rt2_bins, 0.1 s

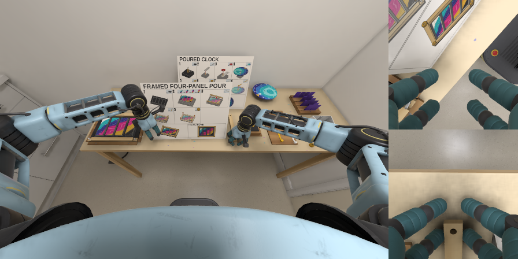R 450 -224 19, 0 0 -100, -1 100 0, 13, tips 19 -14 131, 19 15 131, -19 17 132, -19 -17 132. L 440 199 121, -1 0 -100, -80 -61 1, 29, tips 18 23 131, 19 -23 131, -19 -22 131, -19 23 131. Base. Head 0 57. Camera 123 0 646, 54 0 -84, 0 -100 0

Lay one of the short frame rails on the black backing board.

0 124 126 128 128 128 128 243 128 130 127 128 124 126 128 124 126 128 132 126 128 128 128 128 128 128 188 128 128 128 128 128 128 128 128 128 128 128 128 128 128 128 128 128
